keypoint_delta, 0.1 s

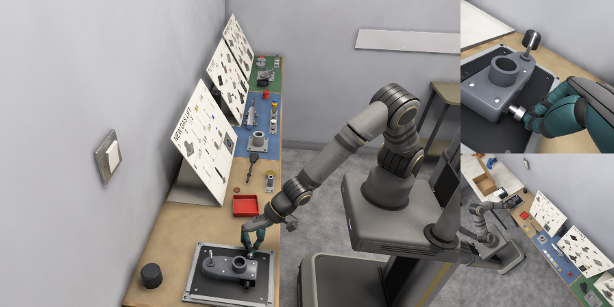R 67 772 566, -5 94 -34, -99 0 15, 0, tips 12 36 104, 19 39 105, 5 41 105. Base. Camera 807, 1 61 80, 100 -1 0

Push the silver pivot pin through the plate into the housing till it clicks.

R500500490500501500500501500t501502499i501501500m499499500 B500500500
